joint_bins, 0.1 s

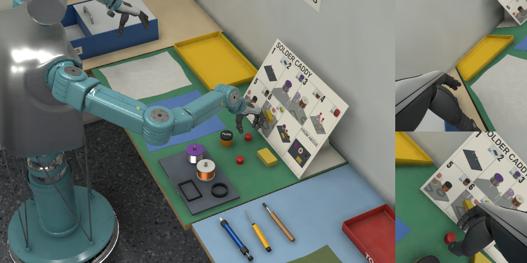R joints 81 56 -76 76 65 -51 25, 642 -399 54, -1 0 -100, 100 -1 -1, 40, tips 15 19 124, 21 74 125, 4 74 125. L joints 84 60 -70 132 53 -87 69, 479 224 149, 0 0 -100, -100 0 0, 96, tips 15 12 123, 21 -106 124, 4 -106 125. Torso joints 241. Base. Camera -249 -1717 1475, 34 66 -67, 88 -47 0

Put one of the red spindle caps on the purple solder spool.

128 128 128 128 128 128 128 105 128 128 128 128 128 128 128 128 128 128 128 128 128 128 128 128 255 128 128 128 128 128 128 128 128 128 128 128 128 128
